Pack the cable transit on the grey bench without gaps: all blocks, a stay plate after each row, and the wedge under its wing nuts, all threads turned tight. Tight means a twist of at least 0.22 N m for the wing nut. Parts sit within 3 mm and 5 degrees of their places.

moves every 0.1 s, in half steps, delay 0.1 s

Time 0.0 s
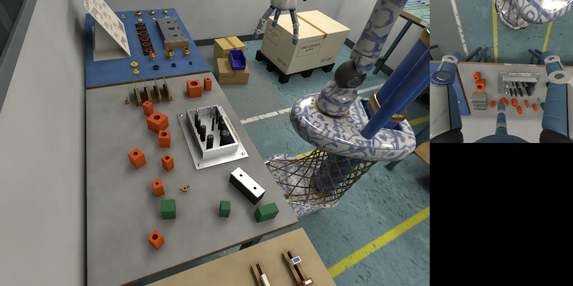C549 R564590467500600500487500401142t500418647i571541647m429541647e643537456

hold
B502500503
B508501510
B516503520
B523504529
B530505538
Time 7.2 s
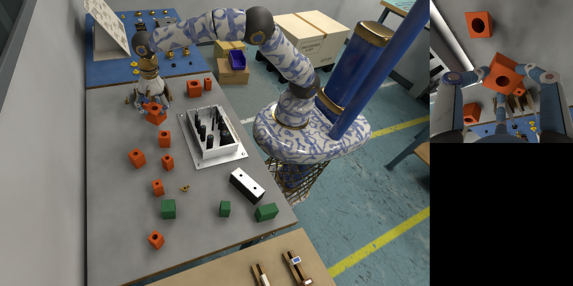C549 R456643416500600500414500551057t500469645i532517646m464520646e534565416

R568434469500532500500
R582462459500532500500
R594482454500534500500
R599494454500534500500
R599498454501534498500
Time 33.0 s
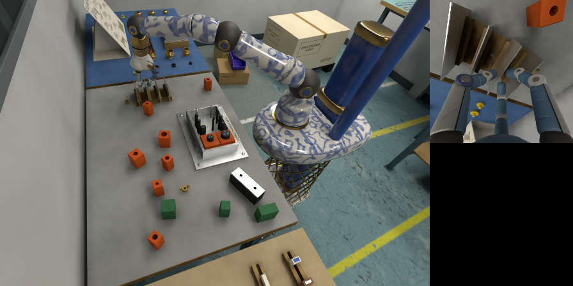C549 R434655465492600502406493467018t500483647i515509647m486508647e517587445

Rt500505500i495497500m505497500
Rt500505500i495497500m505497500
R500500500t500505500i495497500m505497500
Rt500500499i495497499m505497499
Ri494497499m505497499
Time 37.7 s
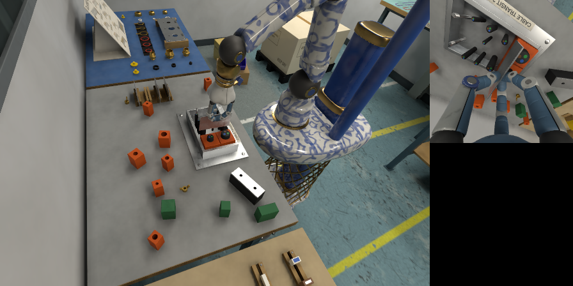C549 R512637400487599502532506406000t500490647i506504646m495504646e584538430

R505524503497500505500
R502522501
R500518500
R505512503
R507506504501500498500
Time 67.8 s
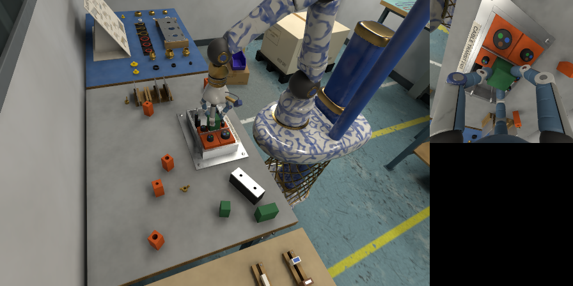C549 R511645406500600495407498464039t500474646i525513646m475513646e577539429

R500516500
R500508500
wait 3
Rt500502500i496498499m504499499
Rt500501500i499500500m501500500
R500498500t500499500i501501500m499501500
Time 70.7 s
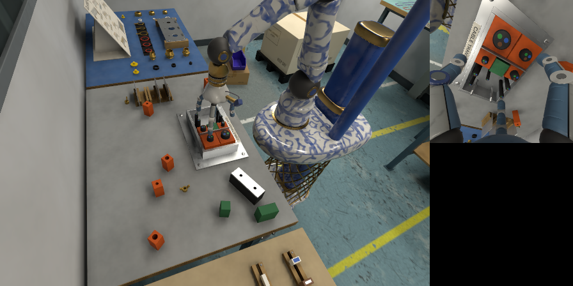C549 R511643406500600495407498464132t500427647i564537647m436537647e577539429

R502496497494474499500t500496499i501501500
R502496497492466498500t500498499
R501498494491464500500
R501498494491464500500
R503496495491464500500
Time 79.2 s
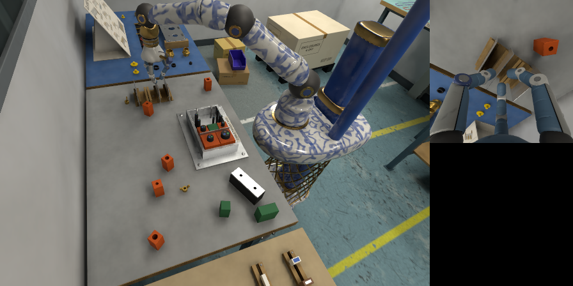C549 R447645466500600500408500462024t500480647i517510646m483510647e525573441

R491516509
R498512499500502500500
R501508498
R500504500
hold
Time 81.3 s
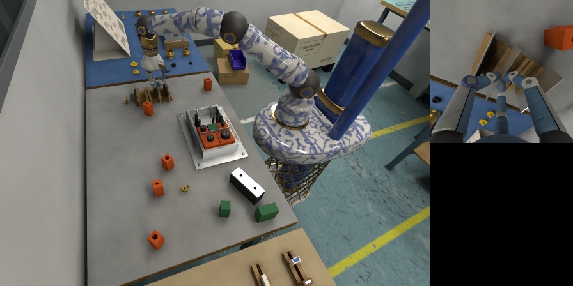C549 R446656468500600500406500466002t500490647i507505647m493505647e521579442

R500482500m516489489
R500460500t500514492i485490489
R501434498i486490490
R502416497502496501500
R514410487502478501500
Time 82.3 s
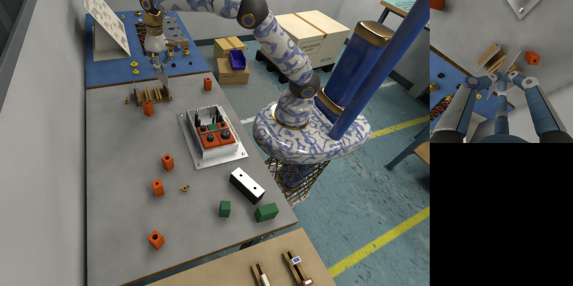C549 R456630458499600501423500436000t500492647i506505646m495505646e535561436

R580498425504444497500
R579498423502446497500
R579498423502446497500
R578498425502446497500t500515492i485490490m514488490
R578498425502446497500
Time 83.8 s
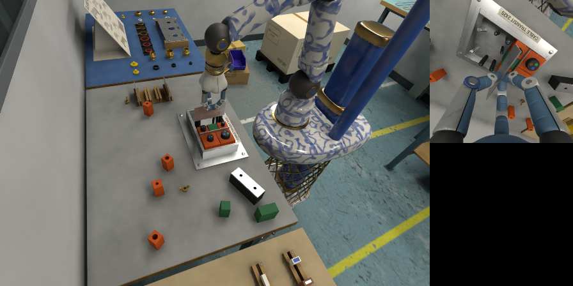C549 R507633410498600505535506407000t500492647i506505646m495505647e579538430

hold
hold
R509508505501502507500
R517516507499502513500
R518520508497502517500
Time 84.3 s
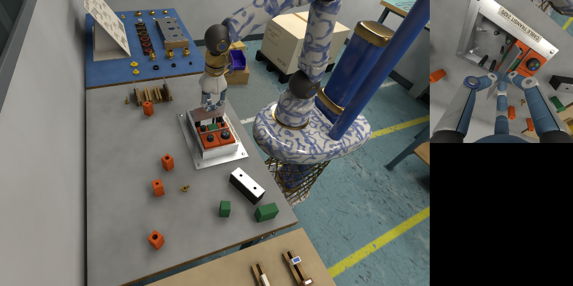C549 R508634410496600505534506406000t500491647i506505646m495505646e580538430

R515522506496502516500
R510524503497500510500
R506524501
R502522501499500502500
R500518500
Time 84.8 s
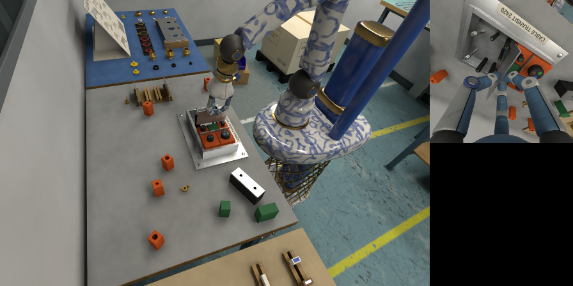C549 R511641411486599503533508406000t500491647i506505646m495505647e585538432

R505510503500500500500
R508506502501500498500
R503504502501500494500
R497506498503500490500
R492510498505500487500
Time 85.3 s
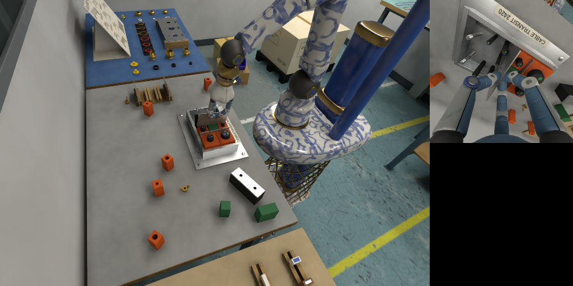C549 R512644412486599503533508406000t500491647i506505646m495505646e584538431

R492512498505500487500
R492514498501500489500
R493518496502500492500
R497522498
R498522499
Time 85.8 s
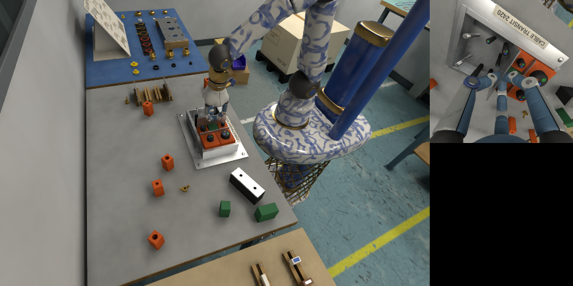C549 R510648411497600506534507406000t500491647i506505646m495505646e574540428

R500516500
R500510500
R500506500
R500504500
hold
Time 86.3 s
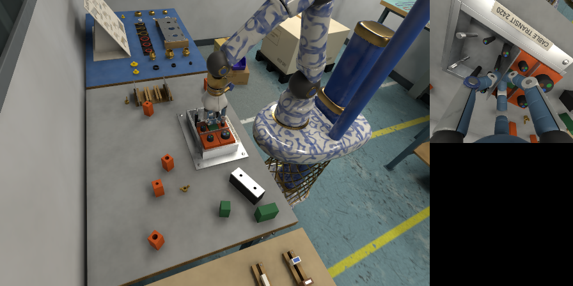C549 R509652411498600507534507406000t500491647i506505646m495505646e572540427

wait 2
Rt500507496i492495495m508494495
R500496500t500499500i499500500m501500500
Ri501500500m499500500
Rt500499500i501501500m499501500
R500498500t500499499i502501499m498501499
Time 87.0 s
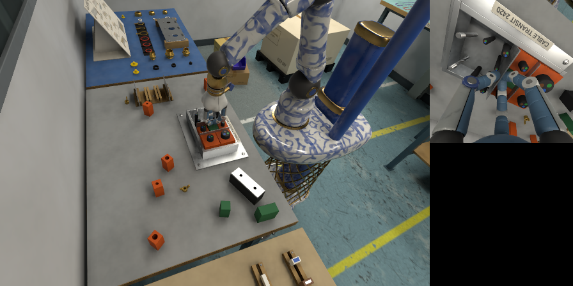C549 R509652411498600507534507406003t500489648i507505647m493506647e572540427

R500494500t500498499i502501499m498501499
R500482500t500495500i505502500m494503500
R500470500t500496500
R500462500m495501500
R500462500
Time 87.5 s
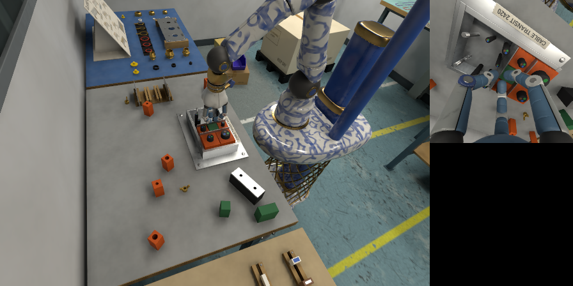C549 R509647411498600507534507406013t500485647i512507646m488508647e574540428

R500474500
hold
hold
hold
R487500486498494499500
R472500468498490499500t500497500i503501500m498502500
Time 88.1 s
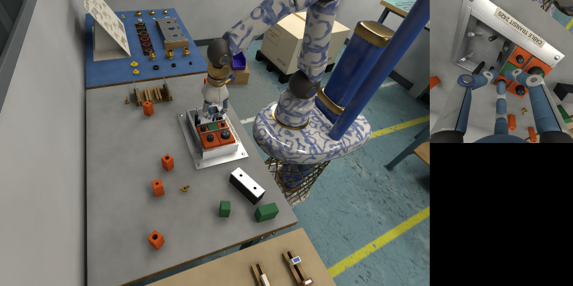C549 R509643411498600507534507406014t500485647i513508646m487507646e576539429

R453502449498484499500t500492500i508504500m493504500
R440502435497480498500t500486500i512507500m488507500
R432500426497476498500t500484500i515509500m486508500
R430500420497474498500
R429500417496474500500
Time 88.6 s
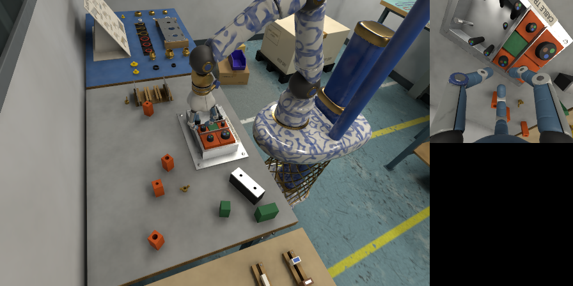C549 R499643399499600505546505411033t500475647i521512646m479512646e563544422

R428502419496476500500
R429506422496476500500
R431512423496474500500
R442524436495478502500e448554462
R459534454496482503500
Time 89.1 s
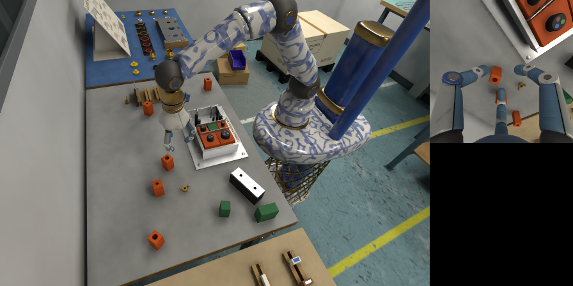C549 R478644375501600502567501426052t500466647i530517646m471517646e544557412

R480530475
R493524492497496501500
R500514500
R499508502
R500504500
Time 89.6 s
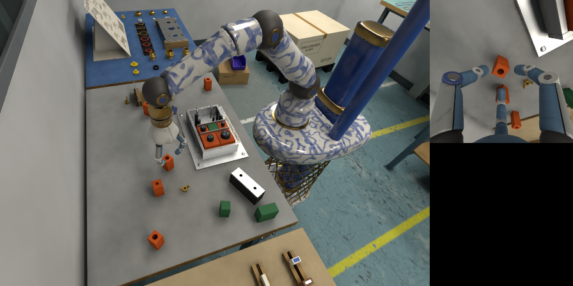C549 R472651369500600500573499432052t500466647i530517646m471517646e538564408

hold
hold
R500516500502496501500
R498534499502492501500t500503500i498499500m502499500
R498536499500494500500t500505500i496498500m504498500
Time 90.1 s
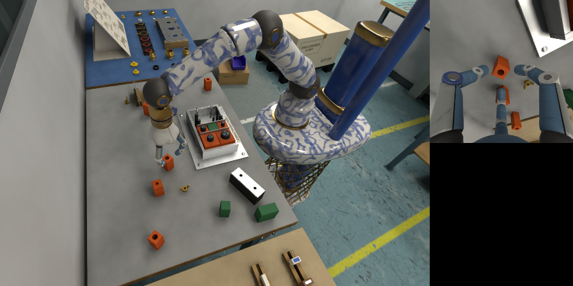C549 R472653369500600500574500433052t500466647i530517646m471517646e538564408

R500528500t500505500
R502516501t500505500i496498500m504498500
Rt500505500i496498500m504498500
Rt500505500i496498500m504498500
Rt500505500i496498500m504498500
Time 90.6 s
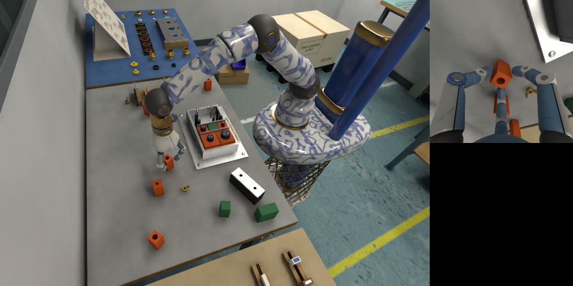C549 R472659368500600500576500435041t500473647i525515646m476514646e536566407

Rt500505500i496497500m504498500
Rt500505500i496497500m504498500
Rt500501500i500499500m500499500
Rt500503498i495498498m504497498
Rt500506497i491496496m508495496
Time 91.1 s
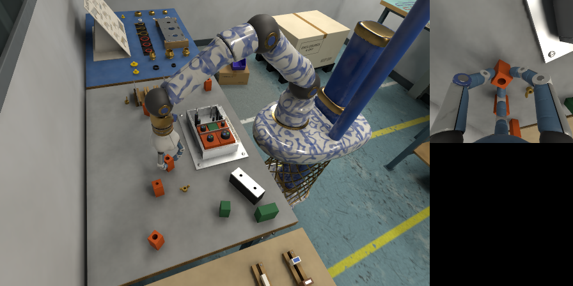C549 R472659368500600500576500435032t500478647i522512647m479512647e536566407

hold
R500498500m509496497
R500484500
R500464500i492496497m508497497
R500438500
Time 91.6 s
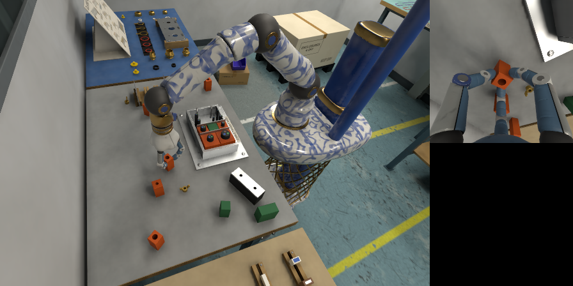C549 R472657368500600500576500435028t500480646i521512646m480511646e537566407

R503420504500502500500
R513412514500510500500
R527412529500518500500
R545432550500520500500
R560458565501520498500
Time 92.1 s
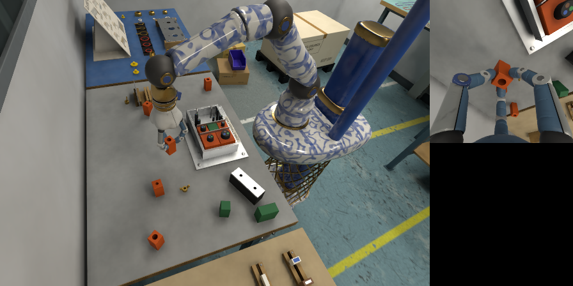C549 R476636373499600500570500428028t500480646i521512646m480511646e544558411

R566480575501520498500
R569492577501520498500
R573498579501520498500i491497497m508498497
R573500579501520498500
R571500578501520498500
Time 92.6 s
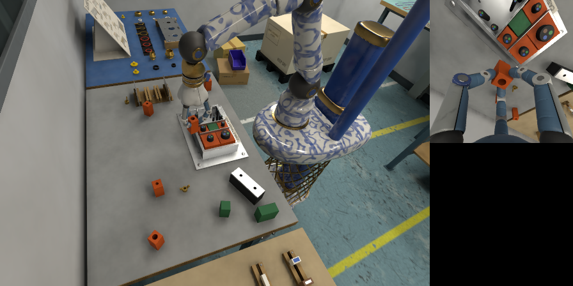C549 R494632393499600500556500417028t500480646i521512646m480511646e563544423

R573500579501520498500
R573500579501520498500
R569500577501520498500
R559504567501518498500
R548508554501514498500
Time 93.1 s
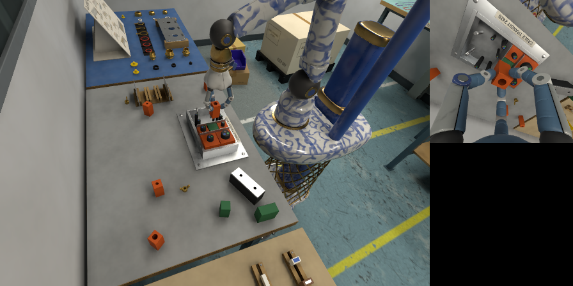C549 R513632413499600500539500408028t500480646i521512646m481511646e583538432

R528514532501508498500
R511516513501504498500
R501512503
R500508500
hold
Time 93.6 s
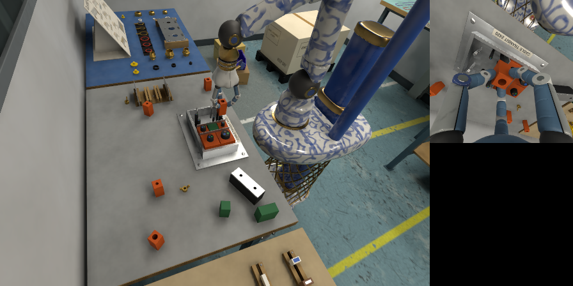C549 R518636419499600500534500406028t500480646i521512646m481511646e589537434

Rt500504499m509498497
hold
hold
R499502502498500499500
R499506502
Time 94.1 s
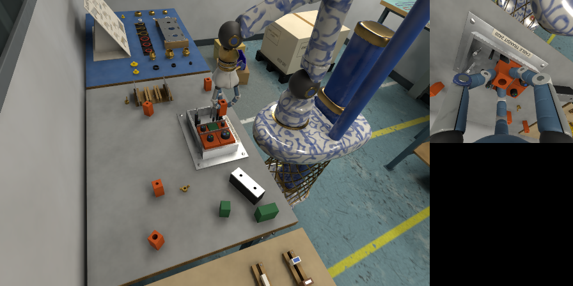C549 R518636419500600500534500406028t500481646i521512646m481512646e589537434

R499512502498498499500
R500516500
R502516501
R502516501i490497496
R500516500
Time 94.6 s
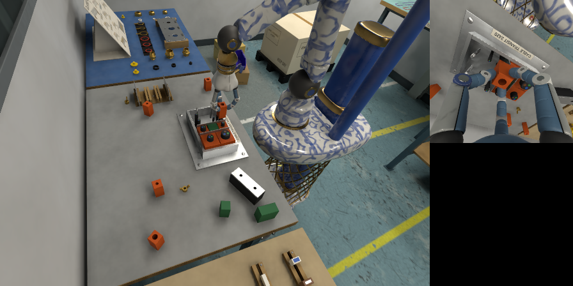C549 R518639419500600499535499406028t500481646i521512646m481512646e587537434

R500518500
R500520500
R500520500
R500522500
R500524500
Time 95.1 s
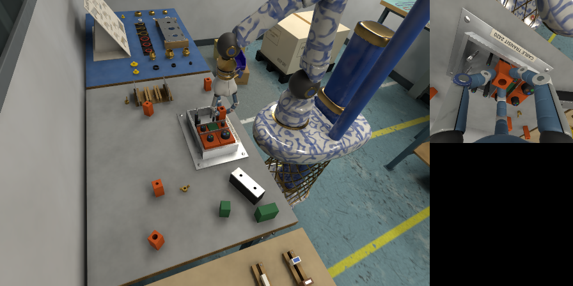C549 R518645419500600499535499406028t500481646i520512646m481512646e584538433

R500518500
R502508501
hold
hold
R500498500t500502499i492498497m507498497
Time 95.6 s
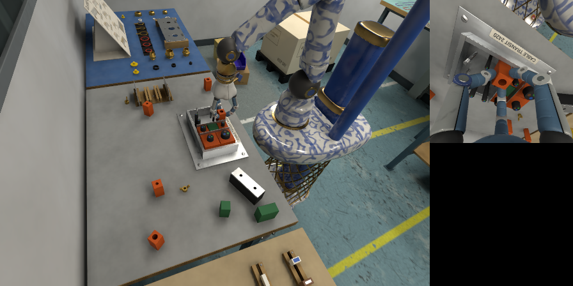C549 R518648419500600499535499406028t500481646i520513646m481512646e582538432

Rt500501500i497499499m502499499
Rt500499500i501500500m499500500
R500498500t500499500i501501500m499501500
R500496500t500498500i502501500m499501500
R500494500t500497500i502501500m499502500
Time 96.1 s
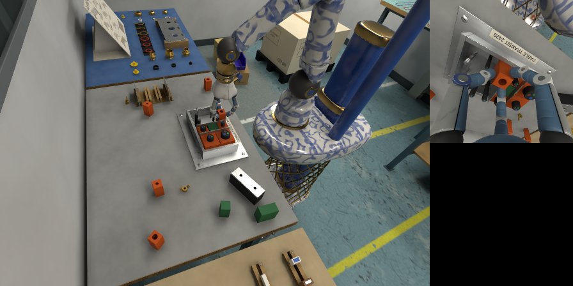C549 R518648419500600499535499406031t500480646i522513646m478512646e582538432

R500490500t500492500i505503500m495503500
R500484500t500492500m495503500
R500480500i503501500m497501500
R500480500t500497500
R500486500i500499500
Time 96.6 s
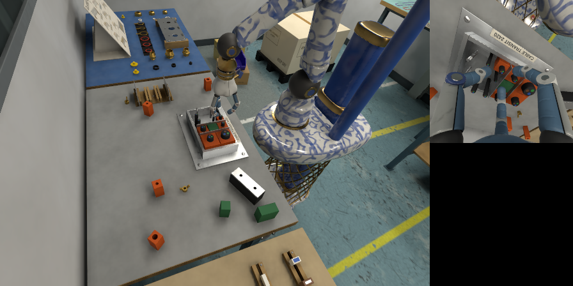C549 R518644419500600499535499406044t500471646i526516646m474515646e584538433

hold
hold
hold
R489500483
R476500464t500496500i502502500m497502500
R461502442500498500500i503502500m496502500
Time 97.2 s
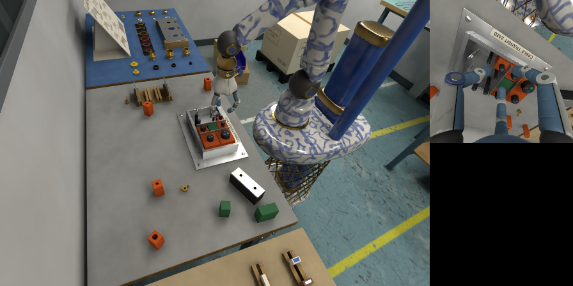C549 R517643418500600499535499406044t500470646i527515646m474515646e584538433

R452502425500496500500t500496500
R445500414500496500500
R441500412500496500500
R442502411499496502500
R440502410499496502500
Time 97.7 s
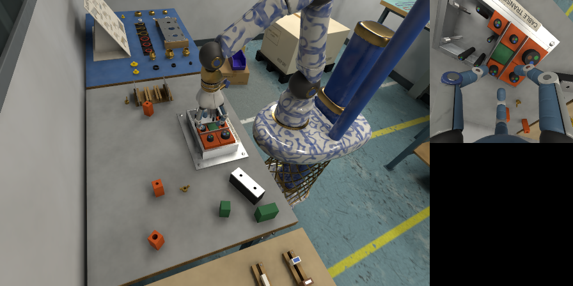C549 R505643398501600500538500407052t500466646i529517646m470517646e569541425

R442500411499496502500
R442500411499496502500
R442500411499496502500
R440502410499496502500
R439502412499496502500
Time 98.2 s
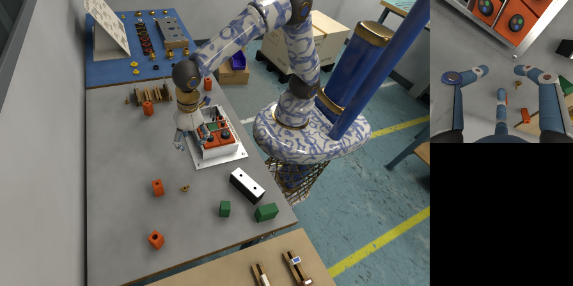C549 R489643374501600500541500409052t500466646i529517646m470517646e552551413

R441502412499496502500
R442504411499496502500
R445510414499496502500
R454524431
R466536449498498503500
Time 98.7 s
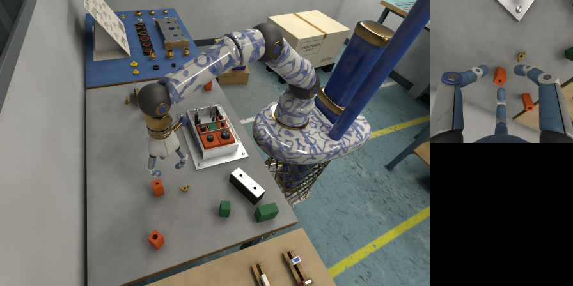C549 R475643353501600501544500410052t500466646i529517646m470517646e537571398

R482534474
R493524492499498502500
R500514500
R500508500
hold
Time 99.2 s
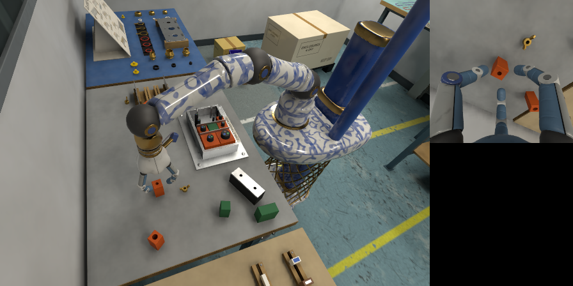C549 R469651344500600501546501411052t500466646i529517646m470517646e532581393

hold
hold
R496516500498504499500
R490530497498506499500t500502500i498499500m502499500
R492532498500504500500t500505500i496498500m504498500
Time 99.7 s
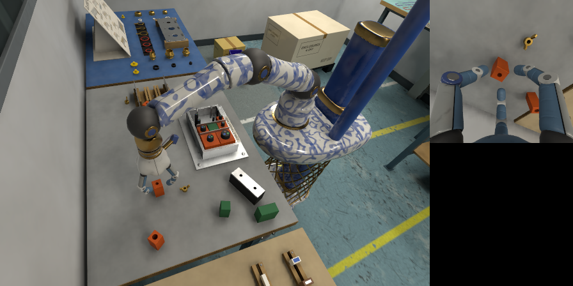C549 R468654344500600500544500410052t500466646i529517646m470517646e532582393

R498528499
Rt500504500i496498500m504498500
R500504500t500504500i496497500m504498500
Rt500504500i496497500m504498500
Rt500504500i496497500m504498500
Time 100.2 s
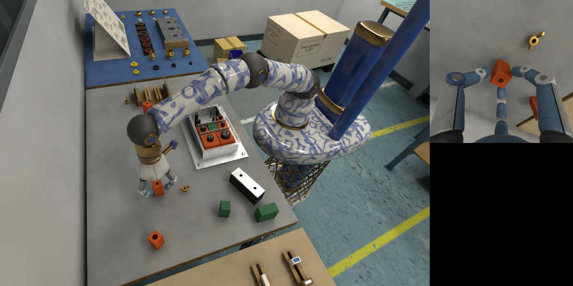C549 R467659343500600500543500410040t500472646i524514646m476514646e531585392

Rt500504500i496498500m504498500
Rt500504500i496498500m504498500
Rt500504500i499500500m501499500
Rt500501500i497499499m502499499
Rt500504498i493496497m506496497
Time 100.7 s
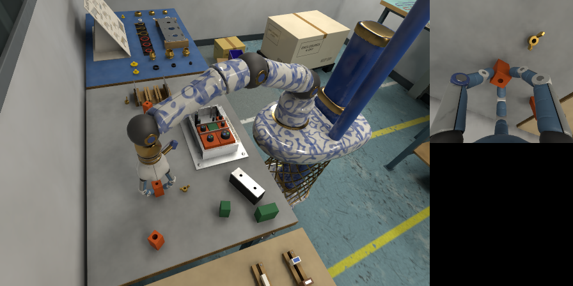C549 R467658343500600500543500410032t500477647i522512647m479512647e531585392

Rt500505498i490494496m509495496
R500496500i491495496
R500482500t500506498i491495496m509496497
R500462500
R502436501500502500500
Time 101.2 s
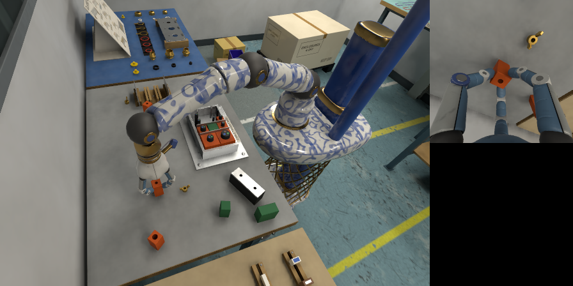C549 R467657343500600500543500410029t500478646i520511646m480511646e531584392

R503416504i491496497
R513410521
R525416541500502500500
R538436567500504500500e548406545
R549462584
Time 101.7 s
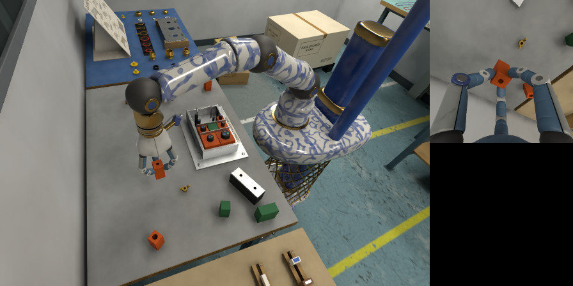C549 R470637347499600500542500409029t500478646i520511646m480511646e535574396

R554484592501504498500
R556494593
R558498594501504498500
R558498594
R557498595501502498500i491497496m509497497
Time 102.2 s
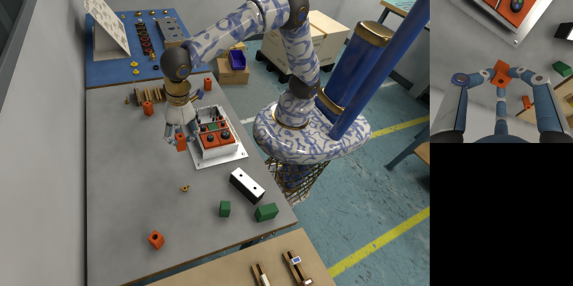C549 R486632373499600499539500408029t500478646i520511646m480511646e552552412

R555498595501502498500
R556498593501504498500
R556498593
R556498593501504498500
R554500592
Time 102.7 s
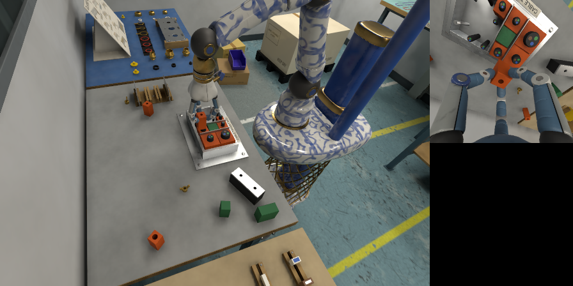C549 R500632396499600499537499407029t500479646i520511646m480511646e570541426

R548502582
R540506568504502497500
R523512540
R509516516m510498497
R502512505
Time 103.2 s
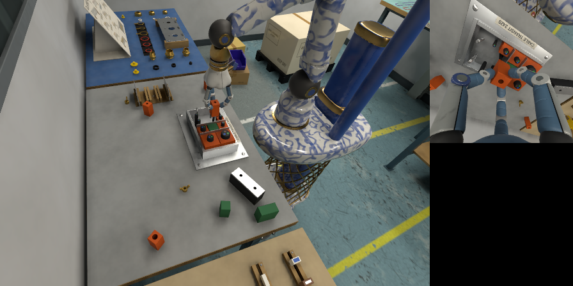C549 R511634415500600499534500406029t500479646i520511646m480511646e583538432

R499508502500500500500
hold
hold
hold
R499502502499502502500
R498506503
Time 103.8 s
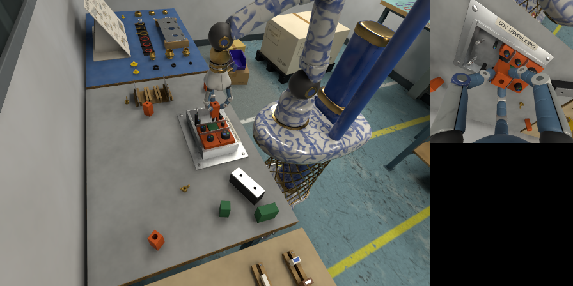C549 R512636416500600500535500406029t500479646i520511646m480512647e582538432

R498510503497502501500
R499514502
R502516501
R500516500
R500516500t500504498i490497496m510496496
